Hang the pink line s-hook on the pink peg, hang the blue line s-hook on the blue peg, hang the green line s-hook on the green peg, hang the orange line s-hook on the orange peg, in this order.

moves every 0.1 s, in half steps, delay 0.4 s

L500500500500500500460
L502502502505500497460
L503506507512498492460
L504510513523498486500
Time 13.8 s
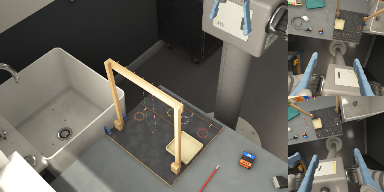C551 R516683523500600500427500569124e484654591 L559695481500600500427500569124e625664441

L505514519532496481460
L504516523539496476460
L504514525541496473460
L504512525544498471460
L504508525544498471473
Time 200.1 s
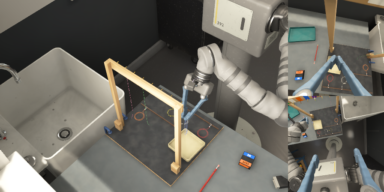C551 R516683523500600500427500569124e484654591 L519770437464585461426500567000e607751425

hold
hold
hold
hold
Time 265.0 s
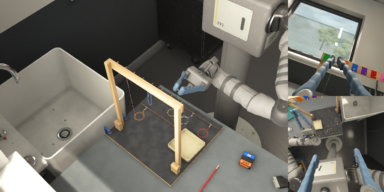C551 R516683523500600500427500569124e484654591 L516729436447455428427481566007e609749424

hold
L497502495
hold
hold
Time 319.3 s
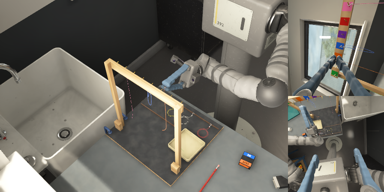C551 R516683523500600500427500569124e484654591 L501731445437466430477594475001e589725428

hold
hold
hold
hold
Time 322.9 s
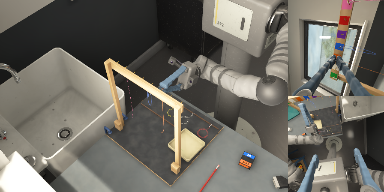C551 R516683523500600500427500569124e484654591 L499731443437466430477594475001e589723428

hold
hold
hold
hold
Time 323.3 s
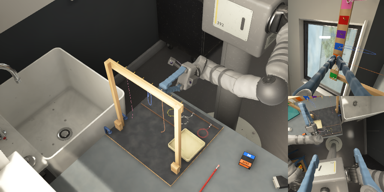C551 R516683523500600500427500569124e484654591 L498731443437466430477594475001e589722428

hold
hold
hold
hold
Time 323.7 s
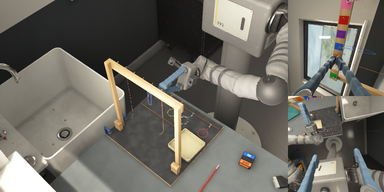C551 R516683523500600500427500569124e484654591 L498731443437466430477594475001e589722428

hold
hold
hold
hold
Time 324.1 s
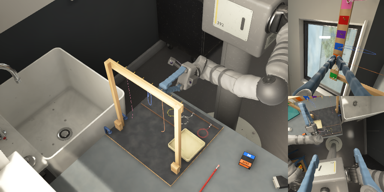C551 R516683523500600500427500569124e484654591 L498731443437466430477594475001e589722428

hold
L498500500
hold
hold
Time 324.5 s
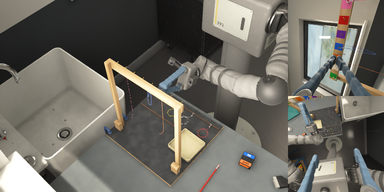C551 R516683523500600500427500569124e484654591 L498731443437466430477594475001e589722428

L498498500
hold
hold
hold
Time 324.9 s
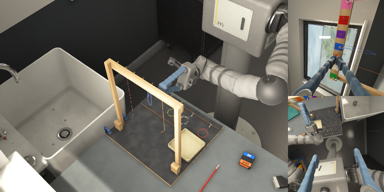C551 R516683523500600500427500569124e484654591 L498731442437466430477594475001e588722428

hold
hold
hold
hold
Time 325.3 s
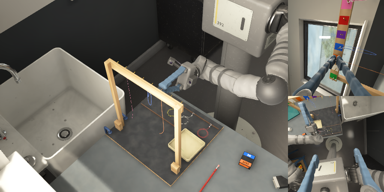C551 R516683523500600500427500569124e484654591 L498731442437466430477594475001e588722428

hold
hold
hold
hold
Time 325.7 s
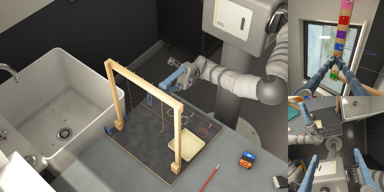C551 R516683523500600500427500569124e484654591 L498731442437466430477594475001e588722428

hold
hold
hold
hold
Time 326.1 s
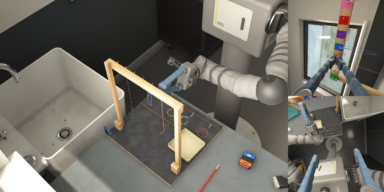C551 R516683523500600500427500569124e484654591 L498731442437466430477594475001e588722428

hold
hold
hold
hold
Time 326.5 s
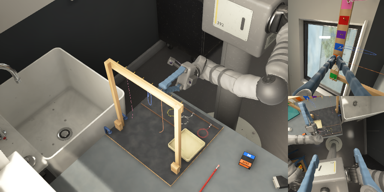C551 R516683523500600500427500569124e484654591 L498731442437466430477594475001e588722428

hold
hold
hold
hold
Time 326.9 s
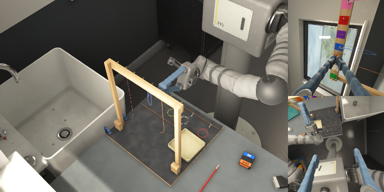C551 R516683523500600500427500569124e484654591 L498731442437466430477594475001e588722428

hold
hold
hold
hold
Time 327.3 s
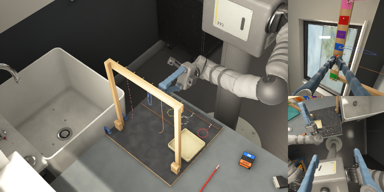C551 R516683523500600500427500569124e484654591 L498731442437466430477594475001e588722428

hold
hold
hold
hold
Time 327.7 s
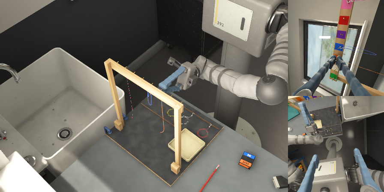C551 R516683523500600500427500569124e484654591 L498731442437466430477594475001e588722428

hold
hold
hold
hold
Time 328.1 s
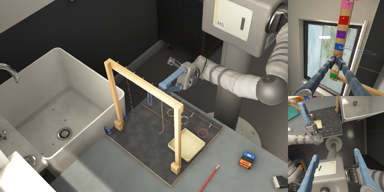C551 R516683523500600500427500569124e484654591 L498731442437466430477594475001e588722428

hold
hold
hold
hold
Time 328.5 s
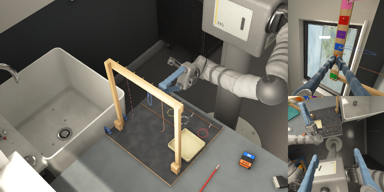C551 R516683523500600500427500569124e484654591 L498731442437466430477594475001e588722428

hold
hold
hold
hold
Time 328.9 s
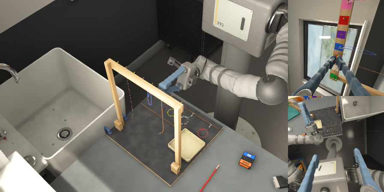C551 R516683523500600500427500569124e484654591 L498731442437466430477594475001e588722428

hold
hold
hold
hold
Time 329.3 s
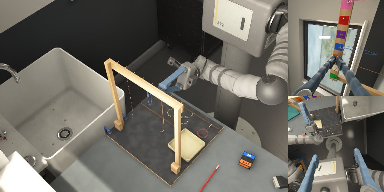C551 R516683523500600500427500569124e484654591 L498731442437466430477594475001e588722428

hold
hold
hold
hold
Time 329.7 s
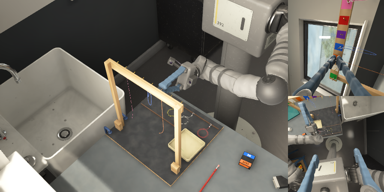C551 R516683523500600500427500569124e484654591 L498731442437466430477594475001e588722428

hold
L500500500500500500528
hold
hold
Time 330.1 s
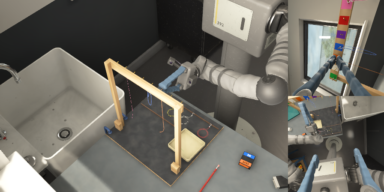C551 R516683523500600500427500569124e484654591 L498731442437466430477594475001e588722428

hold
hold
hold
hold
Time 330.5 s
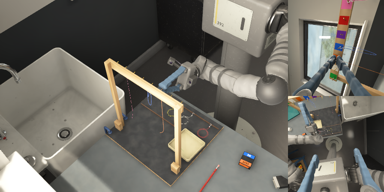C551 R516683523500600500427500569124e484654591 L498731442437466430477594475002e588722428

hold
hold
hold
hold
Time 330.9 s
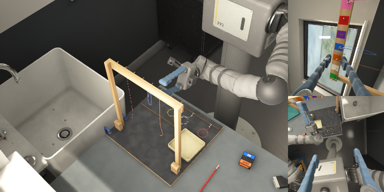C551 R516683523500600500427500569124e484654591 L498731442437466430477594475034e588722428

hold
hold
hold
hold
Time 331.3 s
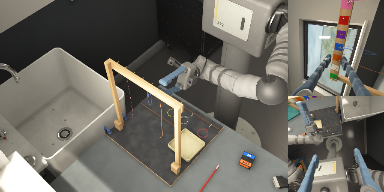C551 R516683523500600500427500569124e484654591 L498731442437466430477594475034e588722428

hold
hold
hold
hold
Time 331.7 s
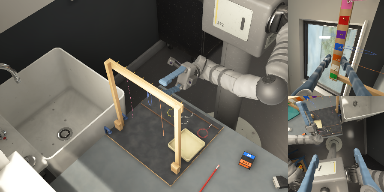C551 R516683523500600500427500569124e484654591 L498731442437466430477594475034e588722428

hold
hold
hold
hold
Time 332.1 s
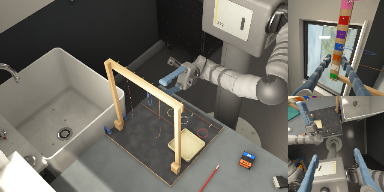C551 R516683523500600500427500569124e484654591 L498731442437466430477594475034e588722428

hold
hold
hold
hold
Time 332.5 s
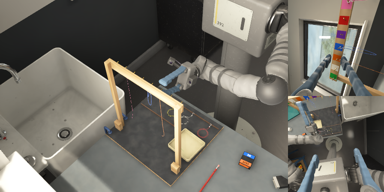C551 R516683523500600500427500569124e484654591 L498731442437466430477594475034e588722428

hold
hold
hold
hold
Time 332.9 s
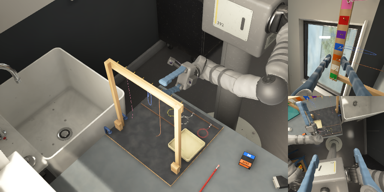C551 R516683523500600500427500569124e484654591 L498731442437466430477594475034e588722428

hold
hold
hold
L502510502
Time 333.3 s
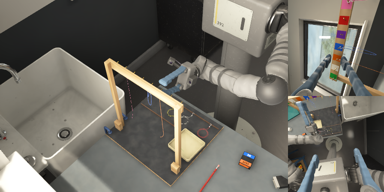C551 R516683523500600500427500569124e484654591 L498731442437466430477594475034e588722428

L505520507e496516501
L510530512e496528501
L513534516
L520534524
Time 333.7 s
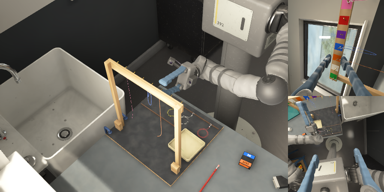C551 R516683523500600500427500569124e484654591 L498731442437466430477594475034e588722428

L529532531
L541530546e514592500
L551530555e521614506
L558528563e526628513
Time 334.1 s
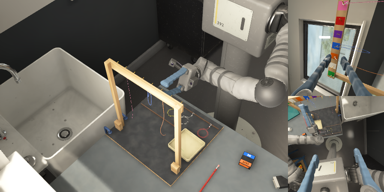C551 R516683523500600500427500569124e484654591 L500736445437466430477594475034e588727428

L560524565e525626519
L551518557e523608522
L541514546e517584521
L526508527e512552514
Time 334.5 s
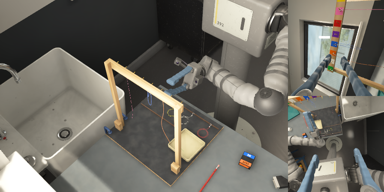C551 R516683523500600500427500569124e484654591 L506740451436467430478594475034e590738428

hold
hold
hold
hold
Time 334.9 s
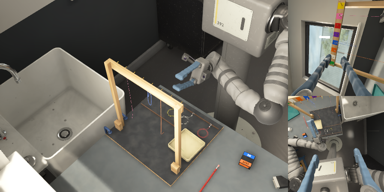C551 R516683523500600500427500569124e484654591 L514743460437467430478594475034e594758432

hold
hold
hold
hold
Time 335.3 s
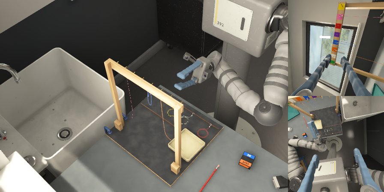C551 R516683523500600500427500569124e484654591 L515744461437466430477594475034e594759432

hold
hold
hold
hold
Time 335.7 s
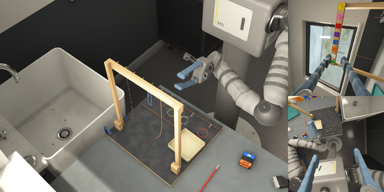C551 R516683523500600500427500569124e484654591 L515744461437466430477594475034e594759432

hold
hold
hold
hold
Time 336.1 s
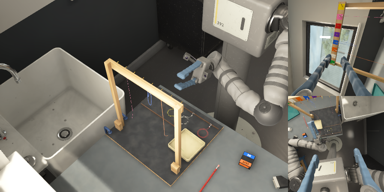C551 R516683523500600500427500569124e484654591 L515744461437466430477594475034e594759432

hold
hold
hold
hold
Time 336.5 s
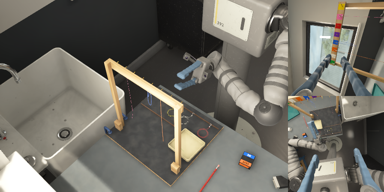C551 R516683523500600500427500569124e484654591 L515744461437466430477594475034e594759432

hold
hold
hold
hold
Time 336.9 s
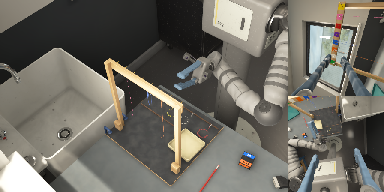C551 R516683523500600500427500569124e484654591 L515744461437466430477594475034e594759432

hold
hold
hold
hold
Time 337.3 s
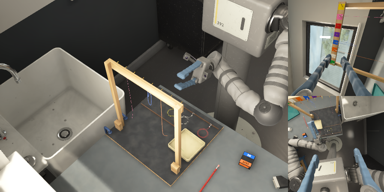C551 R516683523500600500427500569124e484654591 L515744461437466430477594475034e594759432

hold
hold
hold
hold
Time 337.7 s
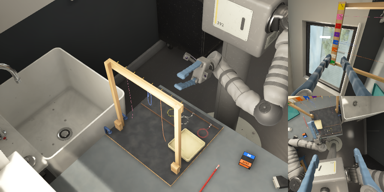C551 R516683523500600500427500569124e484654591 L515744461437466430477594475034e594759432

hold
hold
hold
hold
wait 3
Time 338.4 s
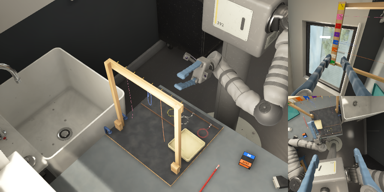C551 R516683523500600500427500569124e484654591 L515744461437466430477594475034e594759432

hold
hold
hold
hold
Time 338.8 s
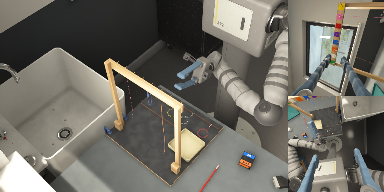C551 R516683523500600500427500569124e484654591 L515744461437466430477594475034e594759432

hold
hold
hold
hold
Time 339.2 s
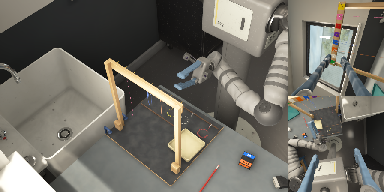C551 R516683523500600500427500569124e484654591 L515744461437466430477594475034e594759432

done
